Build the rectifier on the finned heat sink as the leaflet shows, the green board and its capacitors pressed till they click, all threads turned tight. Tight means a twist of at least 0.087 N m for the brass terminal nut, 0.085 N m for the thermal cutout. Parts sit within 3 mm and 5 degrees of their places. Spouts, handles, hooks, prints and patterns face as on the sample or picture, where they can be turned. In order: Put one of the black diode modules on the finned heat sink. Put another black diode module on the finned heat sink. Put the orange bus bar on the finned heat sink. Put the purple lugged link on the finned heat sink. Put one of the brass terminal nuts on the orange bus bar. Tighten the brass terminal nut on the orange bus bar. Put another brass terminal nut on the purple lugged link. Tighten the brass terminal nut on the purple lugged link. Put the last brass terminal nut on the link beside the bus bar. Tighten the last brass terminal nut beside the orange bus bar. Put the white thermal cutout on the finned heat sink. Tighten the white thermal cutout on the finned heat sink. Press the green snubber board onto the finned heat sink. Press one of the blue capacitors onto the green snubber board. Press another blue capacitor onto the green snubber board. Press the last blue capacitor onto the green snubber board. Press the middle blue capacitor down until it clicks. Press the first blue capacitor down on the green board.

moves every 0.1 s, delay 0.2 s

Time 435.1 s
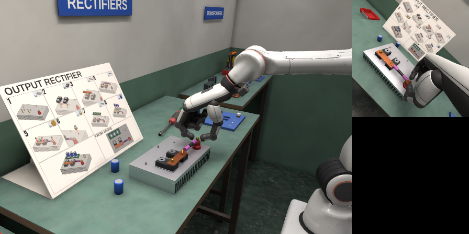C520 R522599465500600499403500526005t524548655i525586657m509562605r486557594l470555585e658532443

R501499500501517500500
R500500500500514499500
R500500500500510499500t500503500i500497500
Rt500505500i500495500
R500500500500501500500i500495500
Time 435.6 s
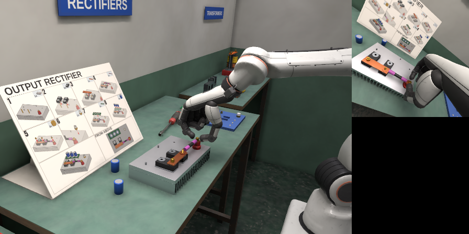C520 R523598464500600499417500555005t524548655i525586657m509562605r486557594l470555585e657532446

Rt500504500i501495500
Rt500503500i501495500
Rt500499500i501495500
Rt500500499i500499499
R501500501t501509495i501491494m500500498r500501498l500501498
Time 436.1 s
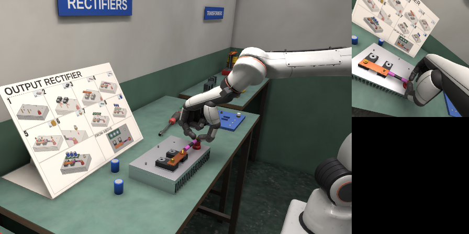C520 R522599464500600499419500559000t524553655i526580657m509562605r486557594l470555585e656532447

Rt502519490i503483489m500499495r500500496l501500496
Rt503525486i505476484r500500496l501501496
R501499500500501500500t503523487i504478485m500500495r500500496l501501496
R500499500500508500500i503478486m500500495r500500496l501501496
R501499501500516500500t504525486i504475484r500500496
R502499501500519500500m500500496r500501496l500501497
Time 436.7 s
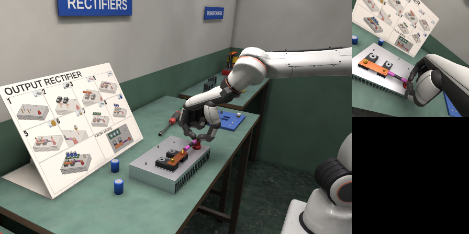C520 R522598464500600500419500559000t524554655i527579657m509561600r486557589l470556580e656532447

R502500501500520500500t506525485m500500496r499501496l500501497
R502500501500520500500i505475483m500500496r499501496l500501497
R502500501500520499500m500501496r499501497l500501497
R502500501500520499500
R502500501500518500500m500502498r500502498l500501498
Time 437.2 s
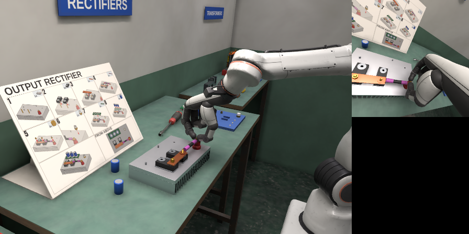C520 R522598464499600500443500582000t521554655i527579658m509561593r486558583l470558575e649530448

R502500501500511500500
hold
Rt511525485m500501499r499502499
R502501501500501499500
hold
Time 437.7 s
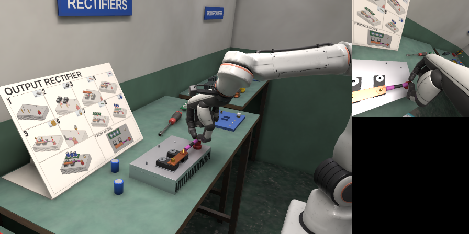C520 R522598464499600500464500593000t518554654i526579658m509564590r486560580l469559572e643529448

Rt512525485
R501501501500500500500t510519490i504480488
R501501501500498500500t503507497i501493496
R501501501500495499500t500499500i500501500
R501501501500492499500t500499500i500502500
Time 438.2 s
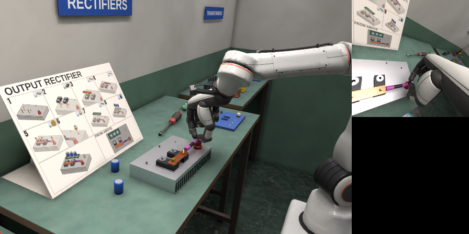C520 R522598464499600500463500593000t518554655i526579658m509564589r485561579l469559572e643529448

R501500501501490500500t500498500i500503500
R501500501501482500500t500497500i500503500
R500499501500474500500t501494500i500506499m500499503r500499502l500499502
R501498501499470501500t503494500m500499508
R501498501499469501500t504497500i499503499m500499508r500497508l500499506
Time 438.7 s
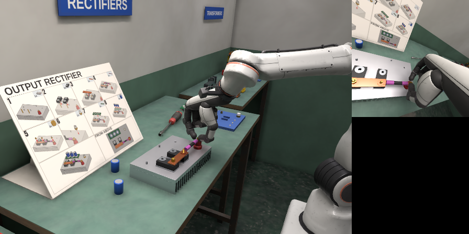C520 R523599464501600500442500582001t518551654i526582658m509564589r485561579l469559572e647530448

R501499501500471501500t504500500m500500509r500498506l502496506
R500499501500474501500t503501500i499499500m500499508l501498508
R500498501500477502500i500499500m500498506r500500503
R500498501499479502500m500499504r500500503l500501504
R500499500499483501500t501500500r500500503
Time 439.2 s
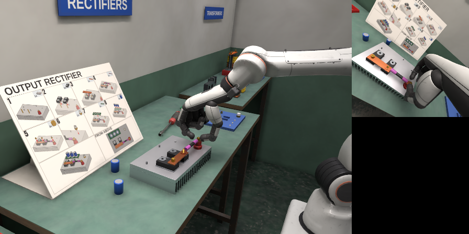C520 R522599465501600500409501541005t523548654i525586657m509562602r486558587l469555581e657532445

R500498500500485501500r500500503l501500502
R500499501500489501500r500500503
R500499501499492500500
R500499500499496500500r500499502
hold
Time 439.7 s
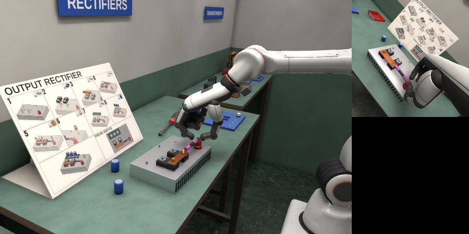C520 R522598465500600501401500514005t524548654i525586657m509561605r486558592l470556585e657532442

R501500500
hold
hold
hold
R502500502500498500500
R504500502500495500500
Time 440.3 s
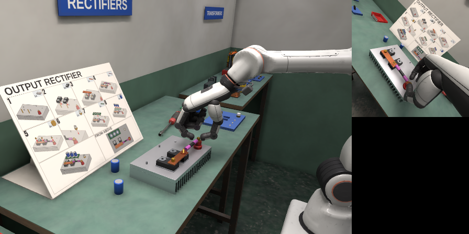C520 R522598464500600500401500512005t524548654i525586657m509561605r486557594l470556585e657532442

R504500502500491500500
R502500501500489500500
R500500500500491500500
R500500500500493500500
hold
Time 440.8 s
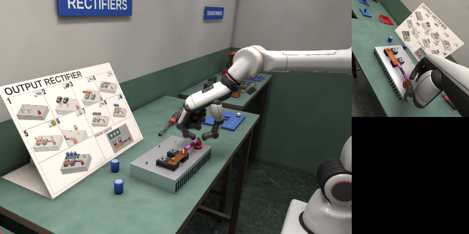C520 R523598465500600500400500500005t524548654i525586657m509561605r486557594l470556585e656532441

hold
hold
R500499500499503500500
R500499500499507500500
R501499500500512500500
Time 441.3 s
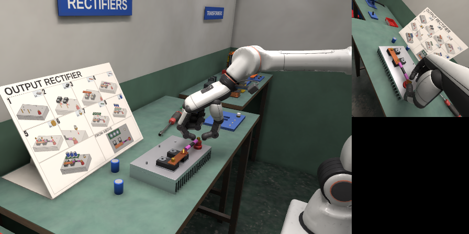C520 R523598465500600500400500494005t524548654i525586657m509561605r486557594l470556585e655532441

R501500500500515500500
R500500500500518500500
R500499501501520500500
R501498500501519500500
R501499500501517500500
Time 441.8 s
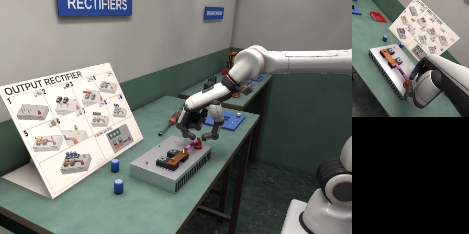C520 R523599465500600499402501517005t524548654i525586657m509561605r486557594l470556585e658532442

R500500500500513500500
R500500500500510500500t500502500i500497499
Rt500505500i501494500
hold
Rt500504500i501495500
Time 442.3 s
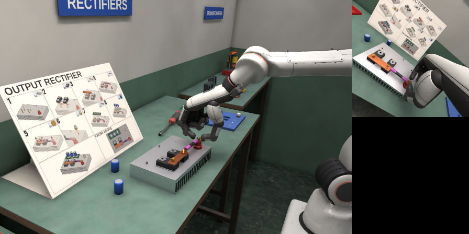C520 R523598465500600499411500545004t524548654i525586657m509561605r486557594l470556585e658532445

R500499501500500500500i500495500
Rt500503500i500498500
Rt500499500
R501500500t501502498i501496497m500500499r500501499l500500499
R501500500500501500500t501503498i501494497m500500498r500501497l501500498
R501500500500508500500m500500497l501500497
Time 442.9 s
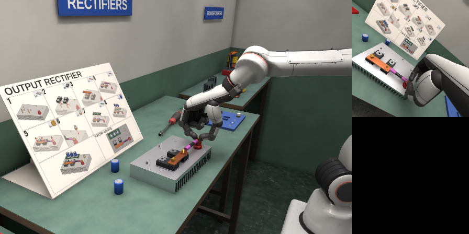C520 R523598465500600500411500546000t524553655i526579657m509561605r486557594l470556585e658532445

R501500500500515500500t500504499r500500497
R501500500500519500500i501494497m500500498l500500498
R501500500500519500500t501505498i501493497m500500498r500500498
R501500500500519500500t501506497i501492496r500501498l500500498
R501500500500520500500
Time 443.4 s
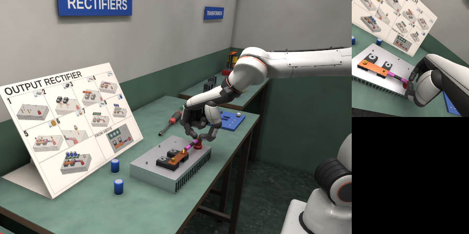C520 R523598465500600499423500564000t524553654i526579657m509562601r486557590l470556581e656532447

R501500500500520499500t502507497m500500498
R501501500500518499500t503508496i502491495r500500499
R500501500500511499500
Rt503509496i502490495m499500499r500500499l501501499
hold
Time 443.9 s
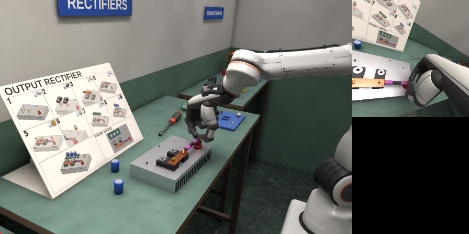C520 R523598465499600499449500586000t523553654i526579657m510562599r486558588l470556580e649530448

Rt503511495i502489494m500500499r500501499l500501499
hold
Rt504512494i502488493m500501498r500500498l500500499
Rt503509496i502490495m500500499r500500499
R500500499500497500500t501503499i501497499
R500500499500494500500t500499500i500501500m500499501r500500501l500500501
R500500499500492500500t500498500m500500501
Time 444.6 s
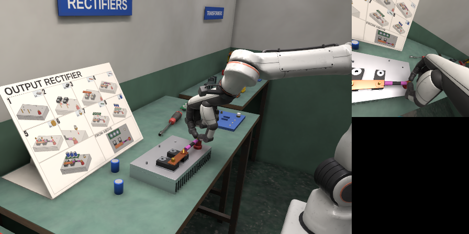C520 R524598465500600500450500587000t523553655i527579657m509562597r486558586l469557578e648530448

R501500500500490500500t500497500i499502500
R501500501500484500500t500497500i500503500
R501500501500478500500t500495500i499506500m500500501r500500501l501500501
R501499501500475500500t501497500i499505499m500500503r500500503l500500502
R501499501500475501500l501498504
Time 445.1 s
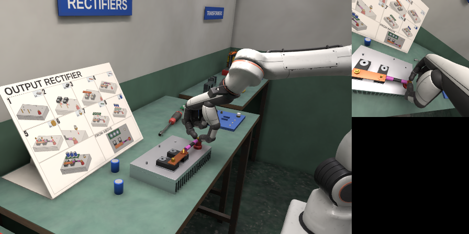C520 R523599465501600500432501573001t523550655i526582657m509562598r486558587l469557579e652531448

R500498501500475501500t501500500m500500503r500500503
R500499501499477501500m500500503r499500503l501499503
R500499501499479501500m500500503
R501499501500481501500i500499500m500500503r500499502
R501499501500481501500m500500503r500499502l500500501
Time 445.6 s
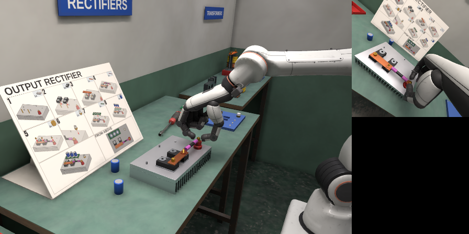C520 R523599465501600500407501536005t524547655i525586657m509562602r486558592l470555584e658532444

R500499501499482501500
R500499501499484501500
R500499500499486500500
R500500500499489500500
R500500501500493500500
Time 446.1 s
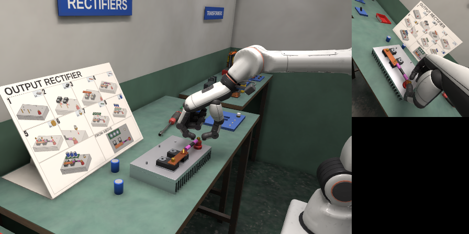C520 R523598465500600500400500503005t524547655i525586657m509561605r486557594l469555585e657532441

R501500501500496500500
hold
hold
R500499500
hold
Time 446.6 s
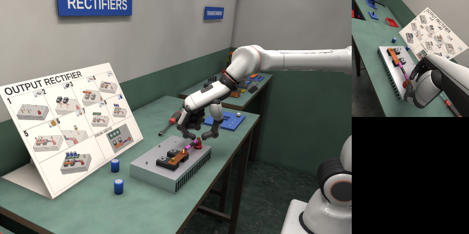C520 R523598465500600500400500494005t524547655i525586657m509561605r486557594l469555585e654531441

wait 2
R501495501
R501491501
R502486505t500502499i500497499m500500499r500500499l501500499
R504484511500501500500t500501500i500499500m499500500r501500500l501500500
R507485525500502500500t500503499i500497499m499500499r500500499l501500499
R511490538500503500500t500500501i500501500m500501501r500500501l500500501
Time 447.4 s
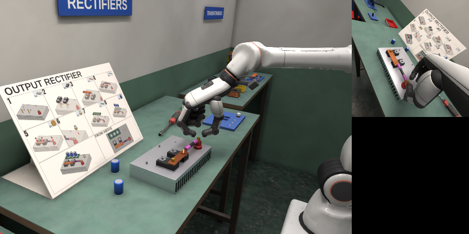C520 R523595466500600500400500494004t524548654i525585657m509561605r486557594l470555585e654531440

R514494547500503499500i500501500
R516496551500504499500i500501500
R517499553500505499500
R517501553500505500500i500499500l500500499
R518502553501505499500
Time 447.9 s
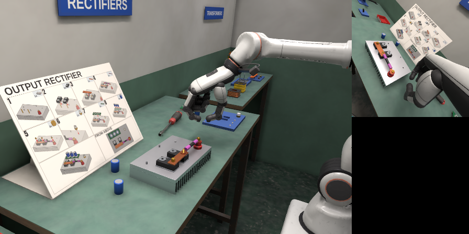C520 R529590486500600500400500499003t524549655i525585657m509562605r486557594l470555585e650531437

R519503553501505499500
R519504553501506499500l501500500
R519504552501506499500
R519505551501506499500
R520506552501506499500
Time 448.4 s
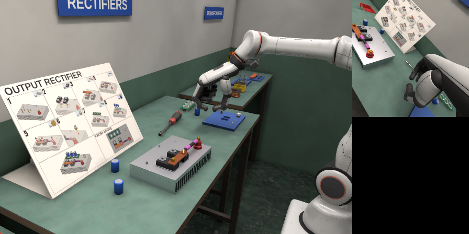C520 R538591515500600499400500509003t524549655i525585657m509562605r486557594l469555584e640529441

R520507552501506499500
R520508552501505500500
R520509551501505500500
R521509550501505499500
R520511549501505499500
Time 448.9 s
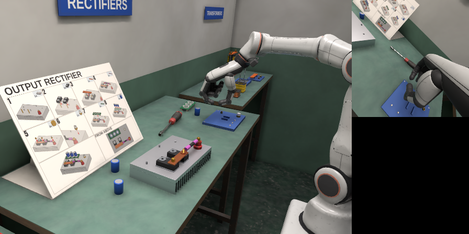C520 R548594544500600499402500519003t524549655i525585657m509562605r486557594l470555585e631529452

R519513547501504500500
R515513537501503500500
R512513528502502500500
R507512519502502500500
R504511512
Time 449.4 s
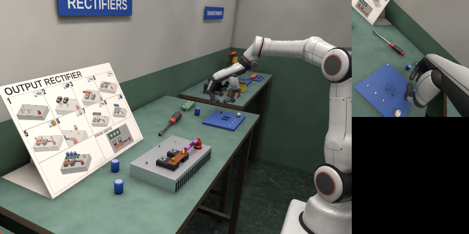C520 R557600569500600498404500526003t524549655i525585657m509562605r486557594l470555585e626532469

R503510506
R502509502
R500506500
R500504499
hold
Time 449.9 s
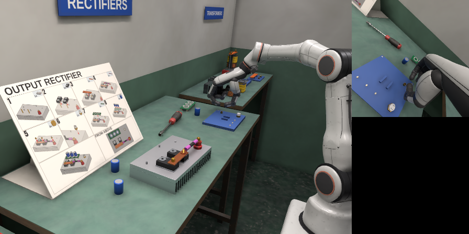C520 R560607576500600499404500528003t524549655i525585657m509562605r486557594l470555585e626533474

hold
R500499499
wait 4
R500499499
hold
hold
R500499499
hold
